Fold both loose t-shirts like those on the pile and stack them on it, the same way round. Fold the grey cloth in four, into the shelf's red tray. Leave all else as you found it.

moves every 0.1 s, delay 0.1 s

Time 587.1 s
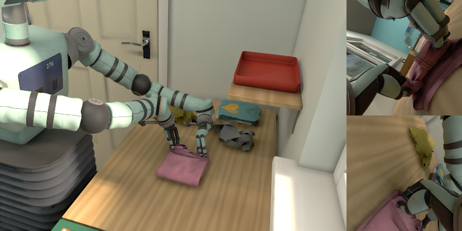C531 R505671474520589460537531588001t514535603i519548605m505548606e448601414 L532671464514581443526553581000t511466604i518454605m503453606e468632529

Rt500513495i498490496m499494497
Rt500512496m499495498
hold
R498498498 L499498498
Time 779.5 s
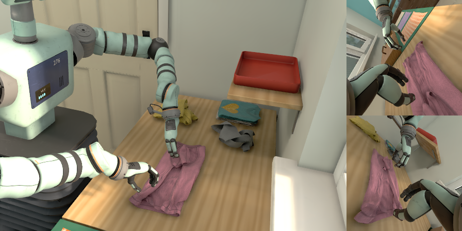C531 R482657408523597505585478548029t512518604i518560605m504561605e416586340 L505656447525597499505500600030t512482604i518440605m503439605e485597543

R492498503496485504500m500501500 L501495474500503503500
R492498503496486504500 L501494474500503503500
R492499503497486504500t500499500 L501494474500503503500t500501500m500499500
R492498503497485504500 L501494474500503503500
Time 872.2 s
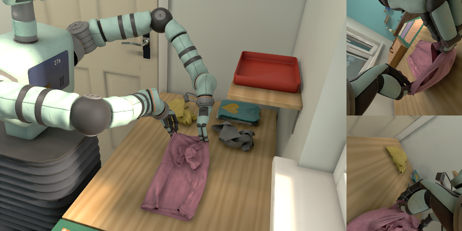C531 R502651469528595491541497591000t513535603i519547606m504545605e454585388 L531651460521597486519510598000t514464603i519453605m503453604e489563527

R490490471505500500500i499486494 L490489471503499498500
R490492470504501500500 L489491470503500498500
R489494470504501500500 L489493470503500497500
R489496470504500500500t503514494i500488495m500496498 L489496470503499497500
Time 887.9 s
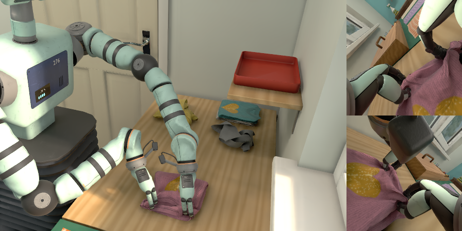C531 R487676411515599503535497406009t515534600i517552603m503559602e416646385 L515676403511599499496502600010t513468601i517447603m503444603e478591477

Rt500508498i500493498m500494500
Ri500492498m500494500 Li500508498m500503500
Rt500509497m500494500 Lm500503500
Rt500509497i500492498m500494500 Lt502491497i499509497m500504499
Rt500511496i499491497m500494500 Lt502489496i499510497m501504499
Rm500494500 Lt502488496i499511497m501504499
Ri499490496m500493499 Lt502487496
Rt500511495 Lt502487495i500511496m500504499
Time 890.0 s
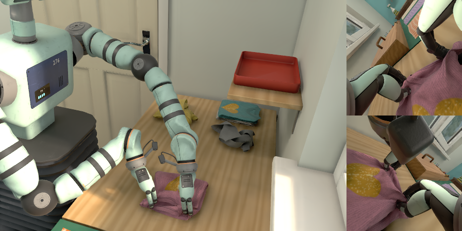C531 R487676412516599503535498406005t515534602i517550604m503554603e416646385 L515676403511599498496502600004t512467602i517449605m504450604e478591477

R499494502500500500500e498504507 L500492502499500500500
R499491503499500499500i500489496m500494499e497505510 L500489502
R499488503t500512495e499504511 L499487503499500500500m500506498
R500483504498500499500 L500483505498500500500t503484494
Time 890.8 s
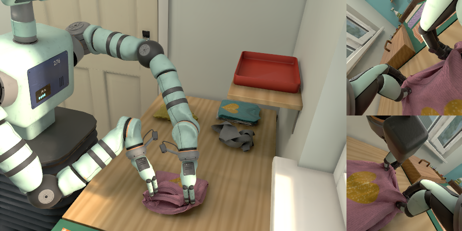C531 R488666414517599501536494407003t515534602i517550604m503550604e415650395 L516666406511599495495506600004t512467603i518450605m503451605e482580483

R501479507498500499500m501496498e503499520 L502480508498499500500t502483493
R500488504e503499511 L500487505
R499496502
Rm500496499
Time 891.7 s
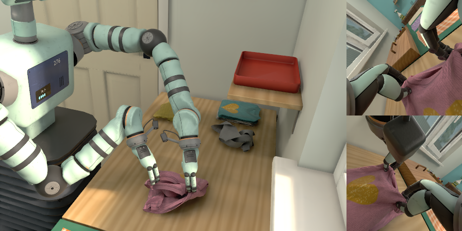C531 R488658417518598498536492407003t515534602i519550605m504550604e415650404 L517658409511599492494509599004t512467603i517450605m504451605e484573487

hold
Ri498486495
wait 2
Rt500516493m500495498
L499499500
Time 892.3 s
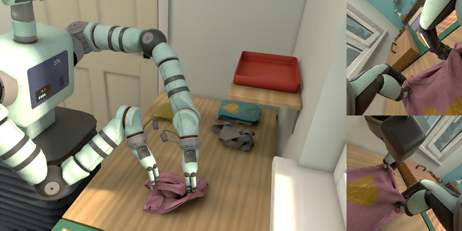C531 R488659417518598498536492407003t515534603i518550605m504549604e415650404 L517658409511599492494509599003t512467603i517450605m504451605e484573487

R498504501 L499505498
R498510501501500501500 L498512495501501500500
R499511500e497501499 L498515493502501500500
R499511501501501500500 L498516493503501500500
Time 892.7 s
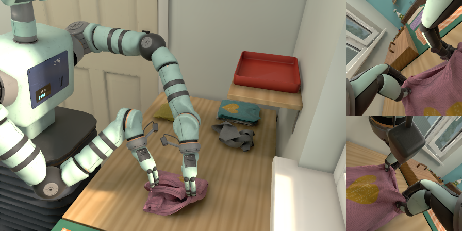C531 R488662417517599499536493407003t515534603i518550605m503549604e414651403 L516662407511599493495507600003t512467603i517450605m504451605e484576485

R499511501502501500500 L497515493
R499511501 L497514494502501500500
R498511501501500500500 L498512496
R498512501501500500500 L498510497
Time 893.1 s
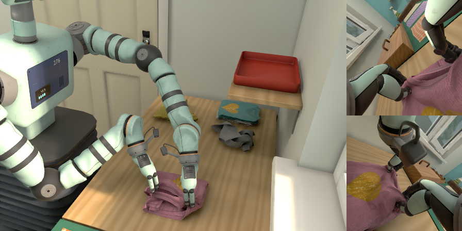C531 R488667417517599500535494407003t515534603i518550605m503549604e413651402 L516670404510599497496504600003t512467603i517450605m504452605e481584480

R498512501502500501500 L498509497
R498510501 L498508497
R498505500t499511496i499489496m500497499 L499504499
Rt498500500i499497499m500501500
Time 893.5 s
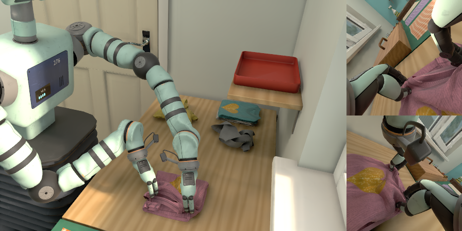C531 R488673417516599502535497406003t515534603i518550605m503549604e412652400 L516674403510599497496504600004t512467603i517450605m504452605e479590478

R499499501t498488502i500506500m500507501
Rt498487501i500507500m500508501
Rt498486501i500507500m500507501 L499499501
Rt499494500i500505499m500503500 Li500514494
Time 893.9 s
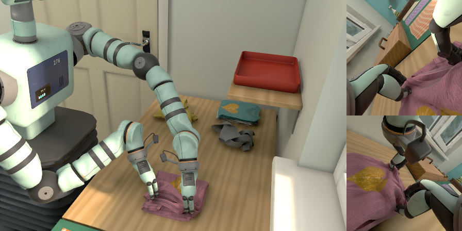C531 R488673417516599502535497406018t513525604i518556605m503555605e411652400 L516674403510599497496504600003t512467603i517450605m504452605e479590478

Rt500499500i500503500
Rt500499500m500502500
Rt500495500i500504500m500506500
Rt500495500i500503500
hold
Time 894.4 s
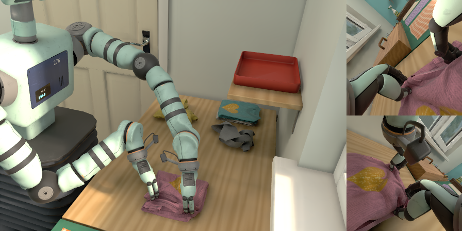C531 R488673417516599502535497406027t513520604i518560605m503559605e411652400 L516674403510599497496504600003t513467603i519451605m504452605e479590478

hold
hold
R499497500t500498500i500501500m500502500
R497489498
R495481496t500497500i500502500m500502500
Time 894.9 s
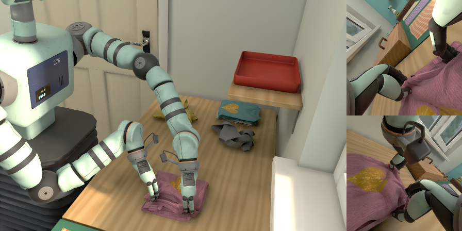C531 R488673417516599502535497406034t513516604i518563605m503563605e411652400 L516674403510599497496504600003t513467603i519451605m504452605e479590478

R494478495i500502500m500502500e500501504
R494479496e501500504
R496487498
hold
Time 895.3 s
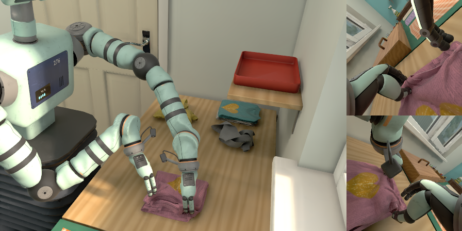C531 R485664415516599503535497406039t512513604i518565605m503566605e410653403 L516674403510599497496504600003t513467603i519451605m504452605e479590478

hold
hold
R500498500
hold
R499500499500504499500i500501500
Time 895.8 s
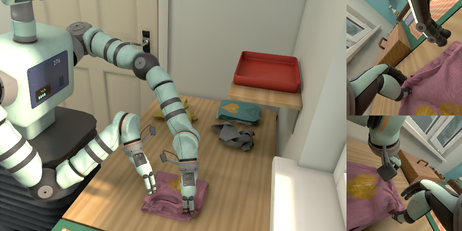C531 R485664415516599502535497406040t512513604i518565605m503566605e410652403 L516674403510599497496504600003t513467603i519451605m504452605e479590478

R499502498501509499500
R500504497503512499500 L499498501500501501500
R500504496503513498500e503499506
R499504496502513498500t500499500e505498503 L499499501500501501500
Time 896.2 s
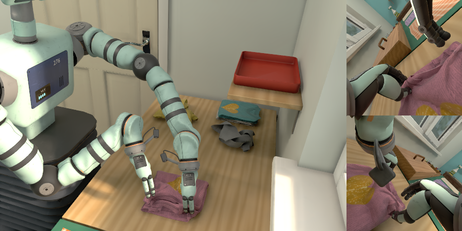C531 R486665414518598503521499402040t512513604i518566605m503566605e410653407 L516674403510599497497504600003t513467603i519451605m504452605e479590478

R499504495502514499500e505498504 L499499501500502501500
R500504496502514499500m500501500e505497505 L499498501500502501500
R500504496502513499500e505497505 L499498501500501501500
R500506497502510499500
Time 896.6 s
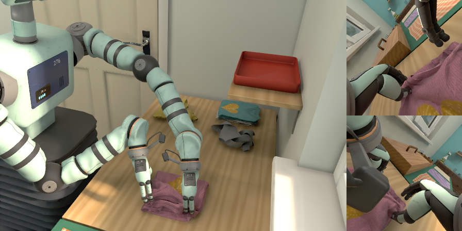C531 R486668412520598502500502400041t512512604i518566605m503566605e412652409 L516674403508600497499503600003t513467603i519451605m504452605e479592478

R499509499
R499510500501501499500
R499511500
R499511500
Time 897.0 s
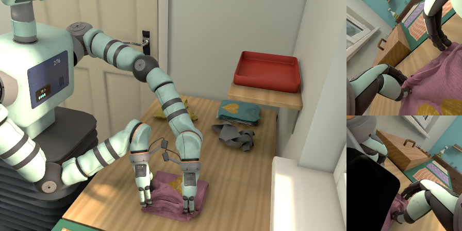C531 R486673411521598503493505400041t512512604i518566605m503567605e412652409 L516674403508600497499503600003t513467603i519451605m504452605e478592478

R500511501501500500500
R499508501
L499497501500500501500
hold
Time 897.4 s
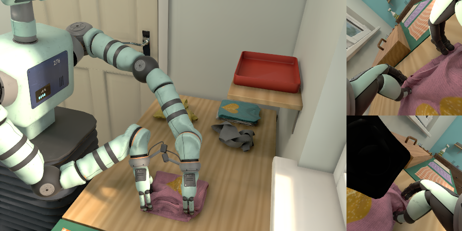C531 R486676411522597504494505400041t513512604i518566605m503567605e411652406 L516675402508600496499504600003t513467603i519451605m504452605e478593478

Ri500501500
hold
R499503500t500503500i500498500
R500503500500500501500t501511499i499493500m500497500
Rt501518497i499488498m500494499
R499502501500500501500t502522495i499486498m500492499
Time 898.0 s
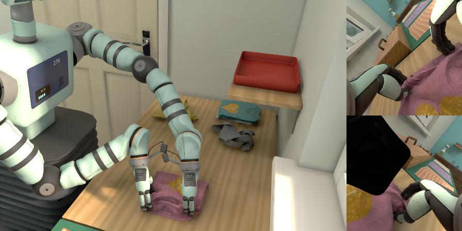C531 R486676411522597504494505400038t513515604i518565605m503566605e411652406 L516675403508600496499504600003t513467603i519451605m504452605e478593478

R499502501t501518495i500487497m500492499
R499501501500499501500t501513496i500490498m500493499
Rt500509497i500491498m500494499
R499500501500500500500t500506499i500493499
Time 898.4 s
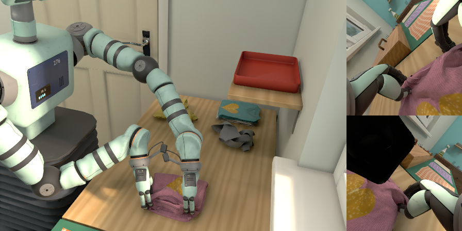C531 R486677411522597504495505400009t514533600i517553603m503557604e411652406 L516675403508600496499504600003t513467603i519451605m504452605e478593478

Rt500508498i500491498m500495500
hold
R499500501500499500500t501510497i499489497m500495500
hold
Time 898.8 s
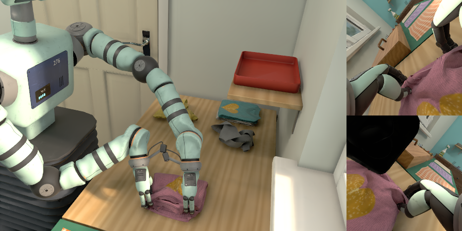C531 R486677412523597504495505400005t514535601i518552604m503552603e411652405 L516674403507600496499504600003t513467603i519451605m504452605e478593477

R500500502t501511496i499488496m500496499
Rt501512495i500487496m501496499
R499501502501499500500t501513495m501496499
hold
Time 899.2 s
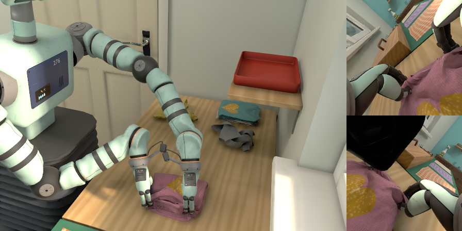C531 R486676412523597504496505400003t514535602i517551605m503550604e411652405 L516674403507600497499504600003t513467603i519451605m504452605e478593477

Ri499487495m500496498e500500501
R500501501500499500500t500514494i499486495m500495498
hold
hold
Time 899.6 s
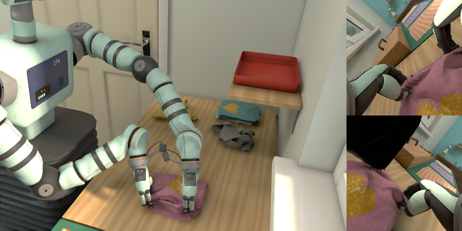C531 R486677412523597504497505400003t515535602i518551605m504550604e410653405 L516674403507600497499504600003t513467603i519451605m504452605e478593477

hold
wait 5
R499495502499498500500 L499496501
R499490502497496500500 L499493502500500499500
R500488502497495501500m500495498 L499492502500500498500
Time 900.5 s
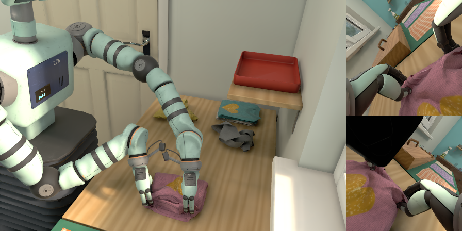C531 R486675412523597503499504400002t515535602i518550605m504549604e410653405 L516674403507600497499504600003t513467603i519451605m504452605e478592478

R500486502497495501500 L498491503
R500483504496495500500e506497499 L499486505499499499500
R500480506496495500500e507496500 L500481508498499499500
R501479507496494500500t500515494e508496502 L501478509498499499500
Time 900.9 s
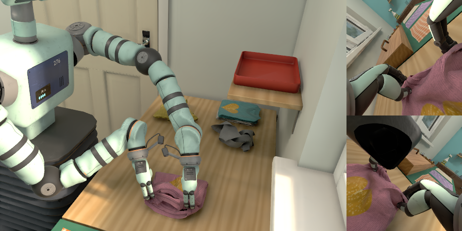C531 R487669413523597500507498400002t515535602i518550605m504549604e411652406 L516669404509599496498505600003t513467603i519451605m504452605e480586480

R501479508496494500500e508495502 L501478509498499500500
R501479507496494501500i499486495e508496503 L501479509498499500500
R501480506496495501500 L501481508498498499500
R500488504498497500500i499485494m500495498 L500488505
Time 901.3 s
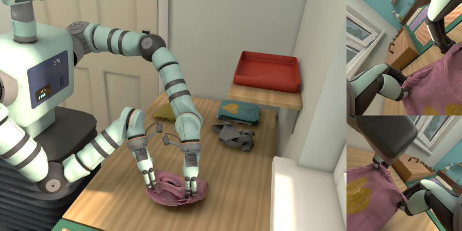C531 R487660416522598496516492402002t515535603i518550605m504549604e414651408 L517660408511599493496508600003t513467603i519451605m504452605e484577485

Rt500515493
hold
hold
hold
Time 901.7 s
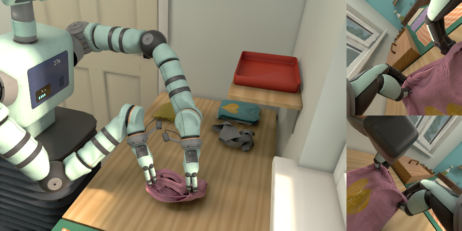C531 R488659417522597496518492402002t515535603i519550605m503548604e415650409 L517658408511599492496508600003t513467603i519451605m504452605e484574487

hold
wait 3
R500492502499496500500 L500492503499499500500
R501485504498492500500 L502485505498498500500
R501483505498491500500m500495498 L503483506498498500500
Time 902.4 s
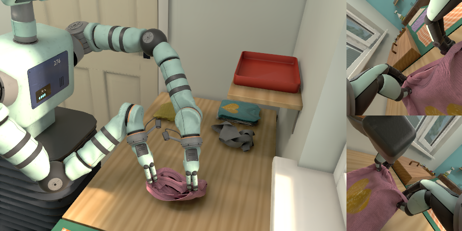C531 R488657417522597496522491403001t515535603i519550605m503548604e415650409 L518656409511599491494509599003t513467603i519451605m504452605e484573488

R501483504498491501500 L503483507498498500500
R501483504498491501500 L503483507498498500500
R501483504498491500500 L503483506498498500500
R501483504498491500500m501495498 L502483506498498500500
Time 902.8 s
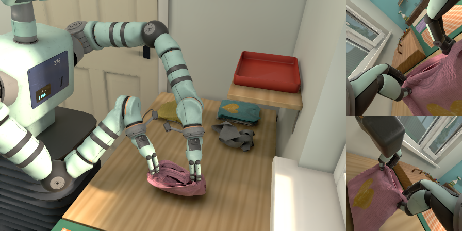C531 R489650419522598496535488407001t516535603i519550605m503548604e417649408 L520649412511599489491512599003t513467603i519451605m504452605e485567492

R502483505498491500500 L503483507499497500500
R502481505498490500500 L504481510499495500500
R502479505498489500500i498485494 L504479513498493499500
R503478506498489501500t499516493 L505478515499491499500
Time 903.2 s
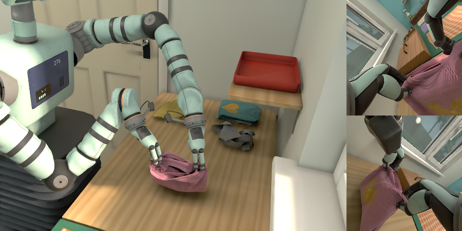C531 R490642421522597496549485414001t516535603i519550605m504548604e420647407 L522642416513598487485515598003t512467603i519451605m504451605e485561496

R503478506498489501500 L505478515499491500500
R503478506498488500500 L504479514499491500500
R503480506498488500500m500495498 L504480514499491500500
R503484504498489499500 L502484513498491500500
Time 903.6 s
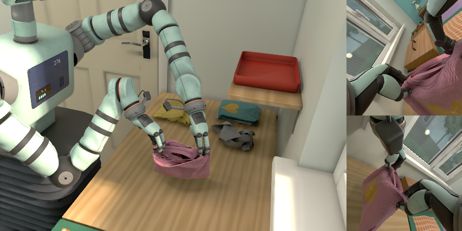C531 R492633424522598497564483425001t516535603i518550606m504547604e424644407 L524633422515598487471517594003t512467603i519451605m504451605e483551501

R502489503497490499500 L501489513498491500500
R501492502497491499500 L500491513498491500500
R500492502498491499500 L499492514498490500500
R500492502498490499500 L498492514497490500500i498513495
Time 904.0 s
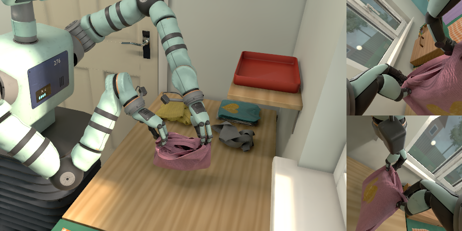C531 R493629425523597496574479436001t516535603i518550606m504547604e428641403 L525628428517597486458520588003t511467603i519451605m504451605e481544504

R501492502497490499500 L499492513497491500500
R501491503497491499500 L499493513498491500500
R501491502498491500500 L500492513498490500500
R501492502498490499500 L499491513498490500500
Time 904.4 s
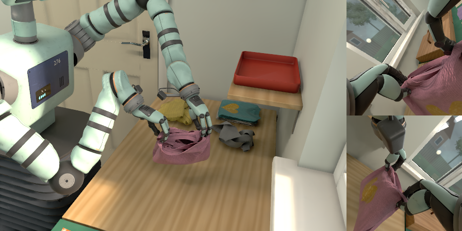C531 R494626426525597495582476449001t516535603i518550606m504547604e430638396 L525626434519597484446524580003t511467603i519451605m504451605e479540508

R500493502497490499500 L498492513498491500500t504482492
R501494502497491499500e506485477 L498495512497490500500
R502496501498490498500 L497497512497490499500
R502497501498490498500 L497497511498490499500i498513495e502502508
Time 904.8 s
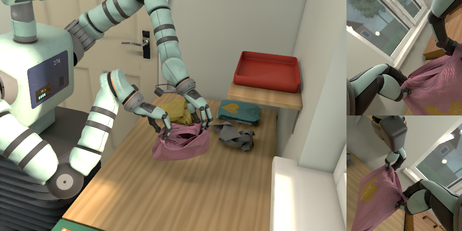C531 R495623427528596495589472463001t516535603i518550606m504547604e433633388 L525623440522596483434527570003t510467603i519451605m504451605e477536511

R502497501498490499500 L496497510498490499500e503504510
R502497501499489499500t499516493 L496498511498490499500e504506509
R502497501499489498500 L496498511498489499500e505507511
R502497501498490498500i499484494 L496498511498489499500m500507497e505508511
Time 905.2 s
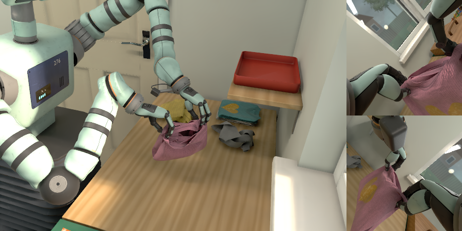C531 R497623428531595497593470478001t517535603i518550606m504547604e434627377 L524623445526595484424531558003t510467603i518452605m504451605e478537516

R503497501498490498500 L496497511498490499500e505509511
R503497501498490498500 L497497511498490499500e505509511
R502497501498491498500 L497497510498491499500e505509509
R500498501499494499500m500495498 L497499506499494499500i499513494e504507505
